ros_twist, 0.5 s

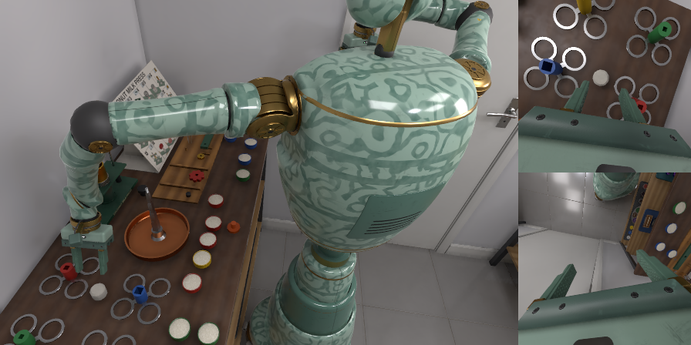R 404 -197 401, 0 0 -100, 0 100 0, 110. L 48 691 96, -37 14 -92, 34 94 0, 55. Base. Camera -535 432 892, 71 -23 -67, -28 -96 4

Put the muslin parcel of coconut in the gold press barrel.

right_twist: {linear: {x: 0.000, y: 0.000, z: 0.000}, angular: {x: 0.00, y: 0.00, z: 0.00}}
right_gripper: {position: 0.110}
left_twist: {linear: {x: -0.040, y: 0.000, z: -0.028}, angular: {x: 0.01, y: 0.03, z: 0.09}}
left_gripper: {position: 0.055}
cmd_vel: {linear: {x: 0.000, y: 0.000}, angular: {z: 0.000}}
